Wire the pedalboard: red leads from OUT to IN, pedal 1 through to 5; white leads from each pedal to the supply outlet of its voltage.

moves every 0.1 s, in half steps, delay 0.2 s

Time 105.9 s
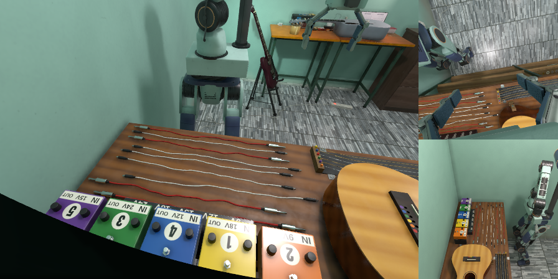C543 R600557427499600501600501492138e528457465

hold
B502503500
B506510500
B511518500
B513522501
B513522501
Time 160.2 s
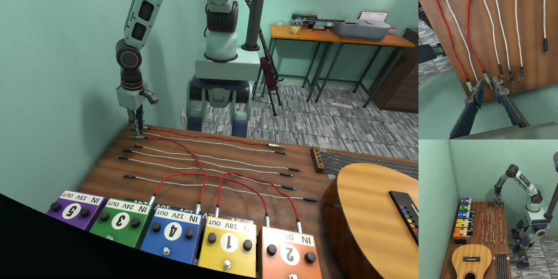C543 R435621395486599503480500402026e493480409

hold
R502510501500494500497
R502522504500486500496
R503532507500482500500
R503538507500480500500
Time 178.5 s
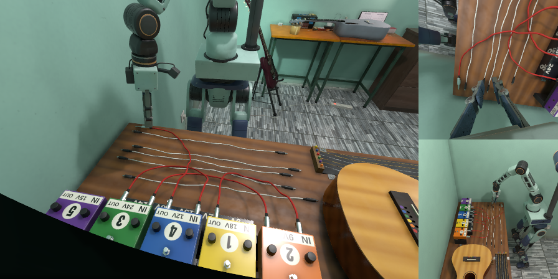C543 R451599384487599496525499403024e507465424

R460554584503538499500
R467574557502526501500
R477578531502512501500
R487564516502504501500
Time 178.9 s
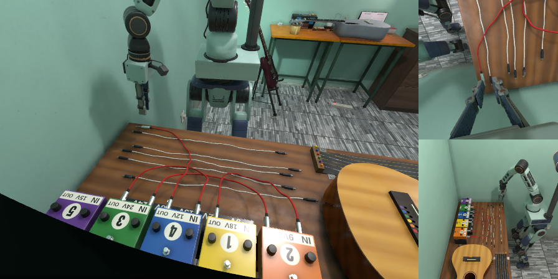C543 R441605407487599501489500401024e501466424

R493542503
R498522499
R498510499
hold
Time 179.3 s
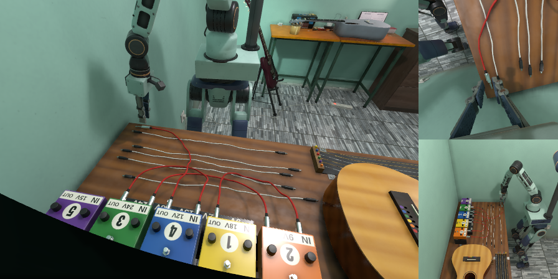C543 R437619411486599503483500402024e490473418

hold
hold
R502514501500496500500
R501530503500492500500
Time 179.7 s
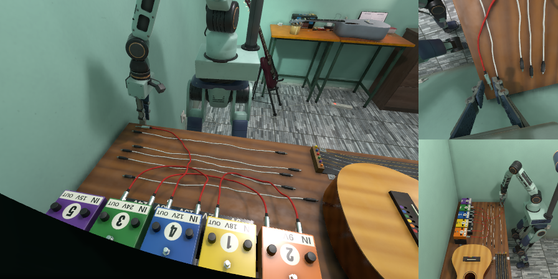C543 R437620411486599503483500401024e488474417

R498536503500490500500
R498536503500492500500
R497530501
R497522501498498499500
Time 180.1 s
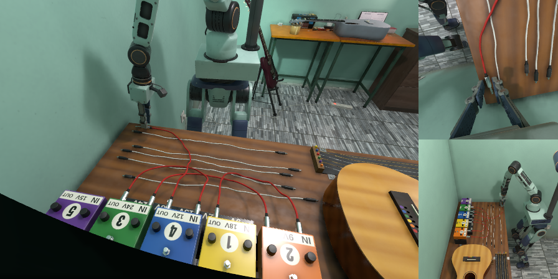C543 R437626411486599502489500401024e483477417

R500512500
R499506502500500500476
hold
hold
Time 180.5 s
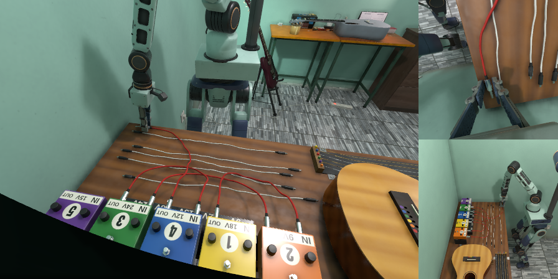C543 R437630411486599501490500400023e478479417

hold
hold
hold
R501500498
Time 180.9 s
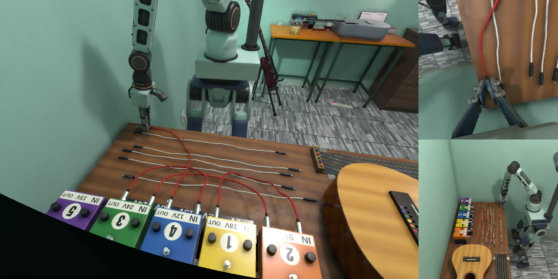C543 R437630412486599502490500401012e478479417

R502480497500496500500
R506456494500490500500
R507440486500472500500
R504436476500456500500
R503438471500450500500
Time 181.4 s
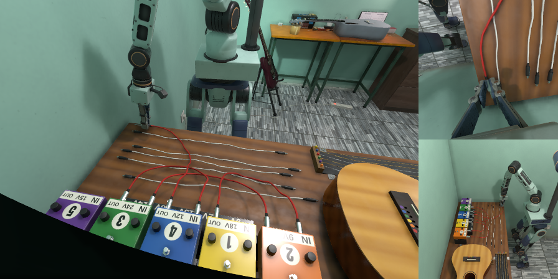C543 R437626411486599501494500400012e482476418

R502442468502448501500
R502448461502446501500
R501452451500446500500
R501458436500446500500
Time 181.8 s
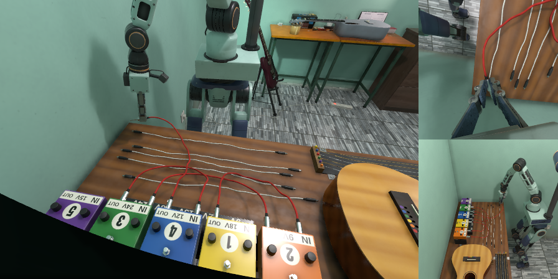C543 R438612405486599496530500404012e489468426

R504466421500448500500
R503480404501452498500
R503492390500456500500
R502498380500458500500
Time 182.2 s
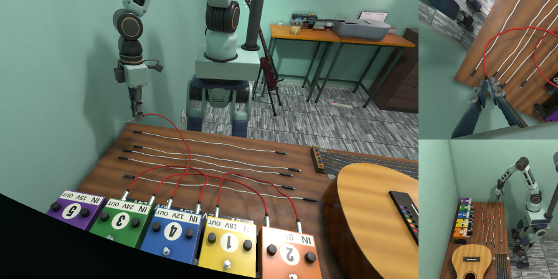C543 R438603391489599491565500424012e491465430

R502500380497460501500
R502500384497462501500
R502500384497462501500
R504502385498462499500e486550448
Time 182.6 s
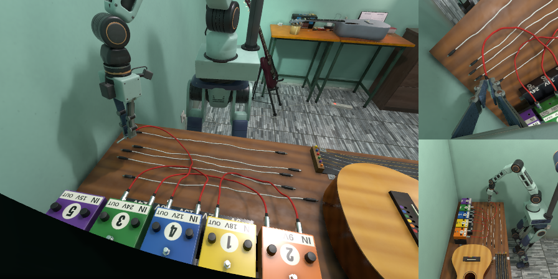C543 R439602366493599489586501449012e488472420

R501508393498466499500e485556450
R499524413499476502500e481556456
R497538436497486501500e481552464
R495532461497494501500
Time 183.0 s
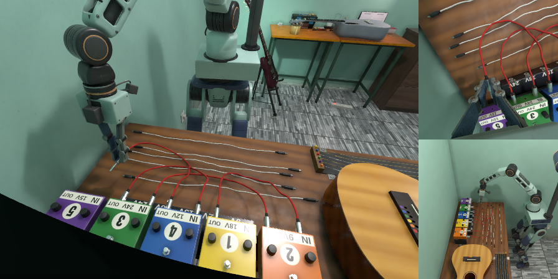C543 R440603341497599487597500476012e484484409

R496520476
R499508487
R498504492
hold
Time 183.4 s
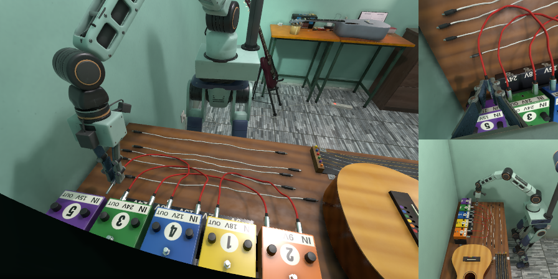C543 R439609331498599487598500482012e481493402

hold
hold
hold
hold
R498498492
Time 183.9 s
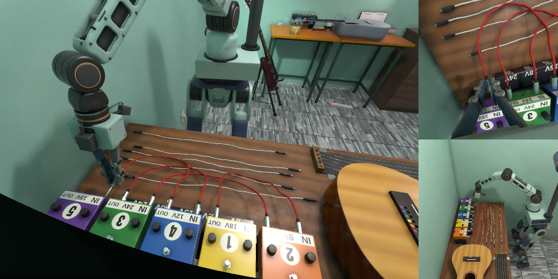C543 R439610330498599486598500482012e481494402

R498496484
R498498482
R498500482
R497500479
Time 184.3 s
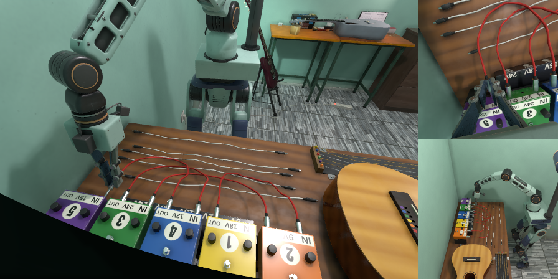C543 R438609328498599486598500482012e481495401

R496500476
R495500475
R495500475
R494500472
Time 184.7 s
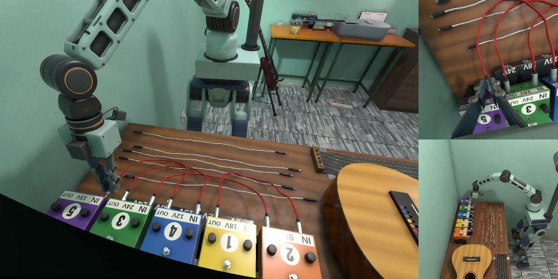C543 R438609323498599487598500482012e481499399

R494500470
R493500467496500502500
R494500472
R495498475
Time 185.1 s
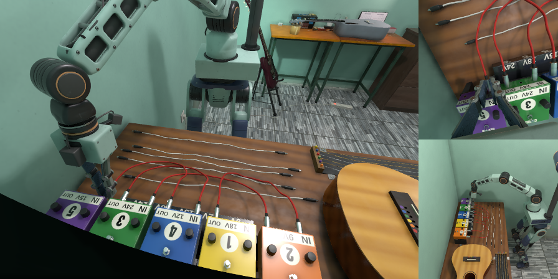C543 R437609319498599488598500482012e480503396

hold
hold
R498500492
R501500503
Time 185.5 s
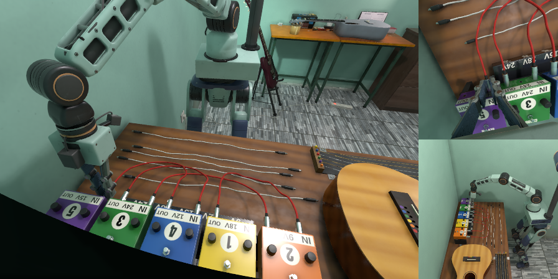C543 R437609319498599489598500482012e480505395

R501500506
R501498506498500499510
R499498504500500500508
R499498504500500500500
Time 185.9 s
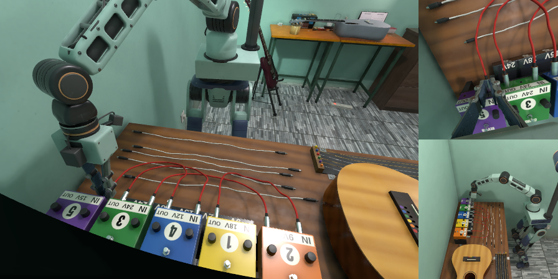C543 R437609319497599486598500482012e480502397

hold
hold
hold
R502500501
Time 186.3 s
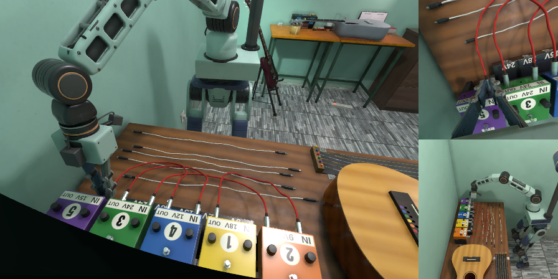C543 R437609319497599487598500482016e480502397

hold
R500496500
R501476503
R502456508500502500500
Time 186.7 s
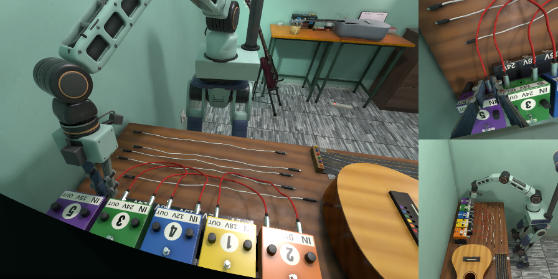C543 R437609320497599486598500482021e480502397

R504446519500518500500
R503454528500536500500
R504472534500548500500
R505490537500554500500
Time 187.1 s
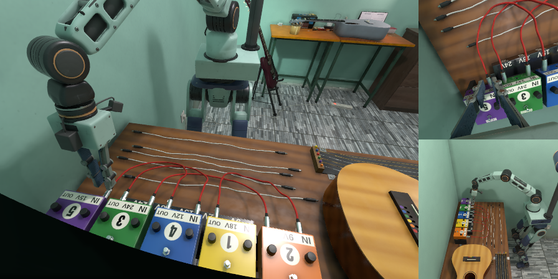C543 R438600323496599486596500473021e482496400

R505500537501558498500
R503502535501558498500
R503504535500558500500
R505504537500556500500
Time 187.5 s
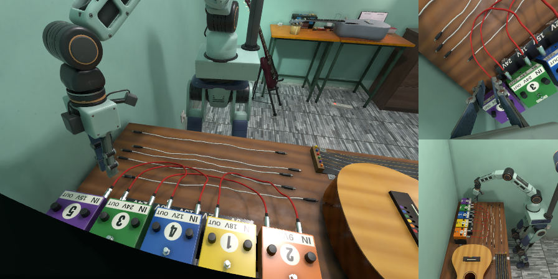C543 R439598331491599489577500437021e489489402

R506504535500556500500
R503504535500556500500
R504508534500556500500
R501518534501556498500
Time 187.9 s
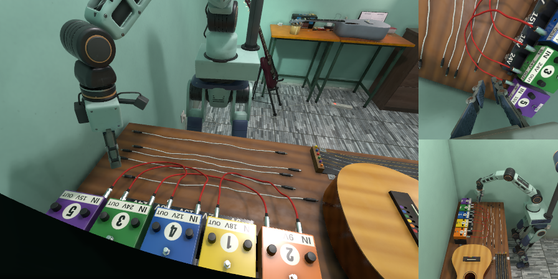C543 R439599339487599493543500410021e496486402

R500538533501554498500
R496556528500546500500
R492570519500528500500
R490576508
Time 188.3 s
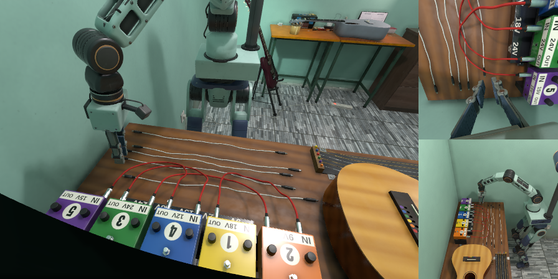C543 R440605346486599499503500400021e500487400

R492562502
R494542498
R498520499
R500510500
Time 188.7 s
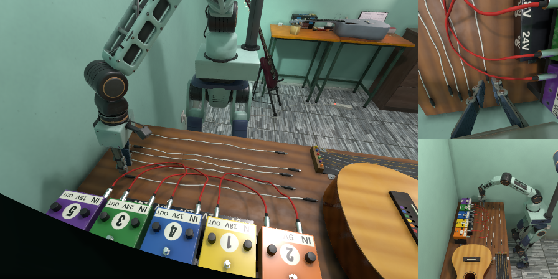C543 R438619348487599501495500400021e498495395

hold
hold
hold
R496518502500506500500
R495538504500510500497
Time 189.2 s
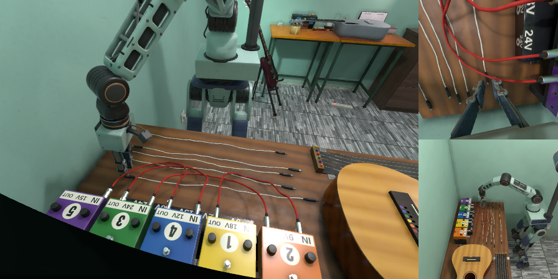C543 R437621348486599500495500400021e497497394

R495546504500510500500
R495540504500508500500
R499526502500506500500
R506514499
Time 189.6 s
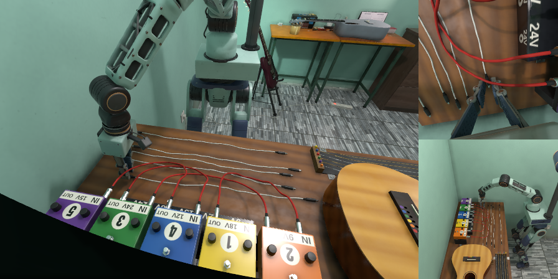C543 R437628348487599502489500401018e496501392

R508506498
hold
R506506499500500500482
hold
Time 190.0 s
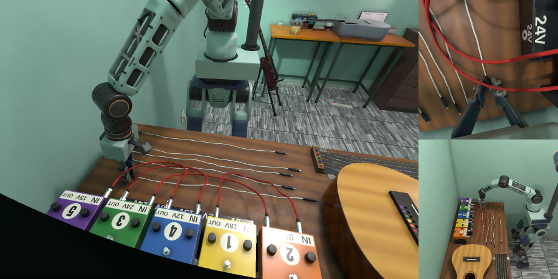C543 R437631349486599502487500401018e496504391

hold
hold
hold
hold
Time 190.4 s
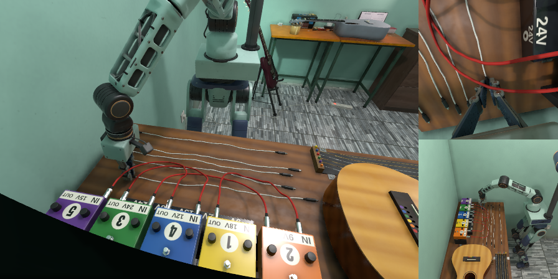C543 R437631349486599502487501401010e496504391

hold
hold
R507478497500494500500
R509450494500486500500
R507432493500468500500
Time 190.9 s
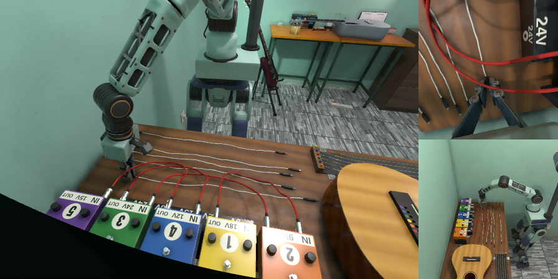C543 R437630349486599502487501401009e496504391

R507432493500452500500
R505436489500444500500
R504442486501444498500e493462529
R499448483503442499500e488470526
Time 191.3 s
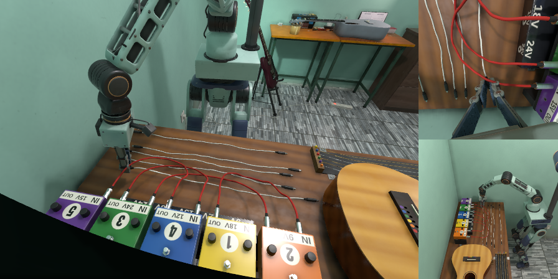C543 R439616347486599497515500401009e497493397

R496456481502444501500
R492464480500444500500
R488472475500444500500
R481480471500444500500
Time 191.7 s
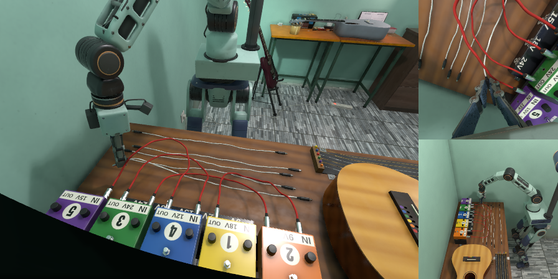C543 R439606343488599493556500417009e494486402

R479486467500442500500
R475496465500442500500
R472504462500442500500
R473520458500450500500
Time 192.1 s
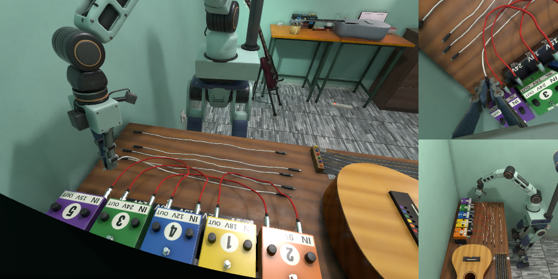C543 R435601336493599488586500449009e486486405

R475534457500460500500
R484536466497476501500
R492526476497492501500
R498510484
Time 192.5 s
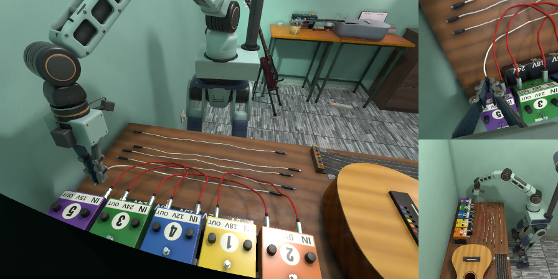C543 R429607327498599487598500481009e476497402

R501504491
R501500496
hold
R500500500
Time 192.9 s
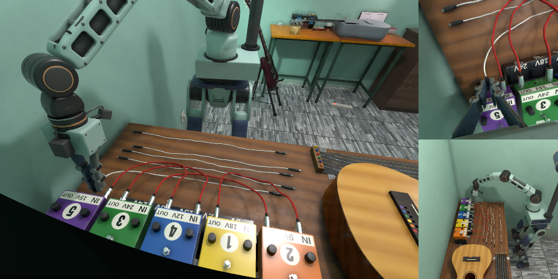C543 R429609324498599486598500482009e474502400

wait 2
R498498492
R498498484
R499500480
R497500479
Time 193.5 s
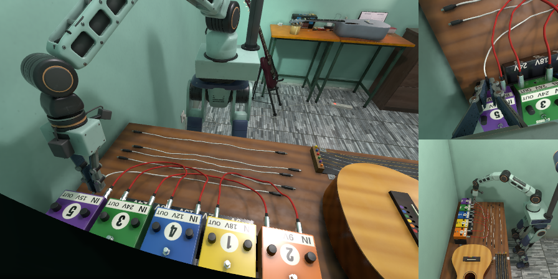C543 R429609324497599486598500482009e474502400

R496500481
R495500475
R494500472
R494498472
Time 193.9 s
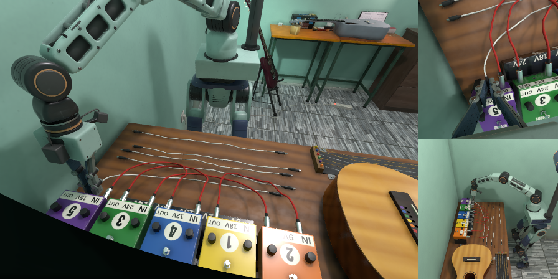C543 R428609321498599487598500482009e474507398

R495498475
hold
hold
R497500491
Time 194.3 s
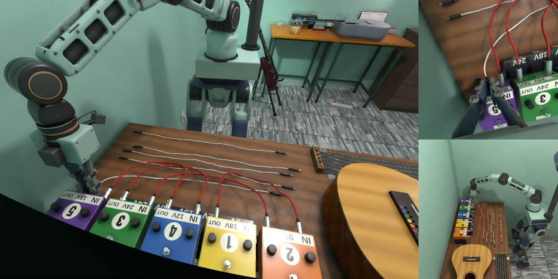C543 R428609319499599489598499482009e473510396

R501500503
R501500506
hold
hold
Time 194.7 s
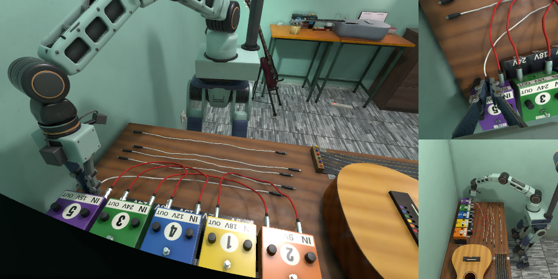C543 R428609320498599487598500482009e474507397

R499500504500500500510
R499500504500500500508
hold
hold
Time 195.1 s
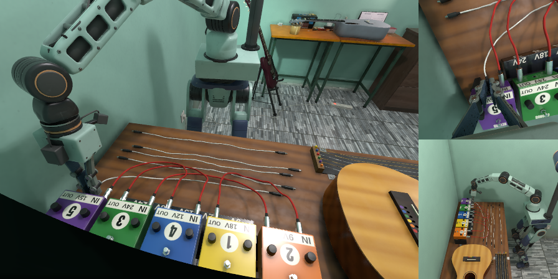C543 R428609320497599486598500482010e474506398

R502496501
R502478504
R506458506500498500500
R529446510500490500500
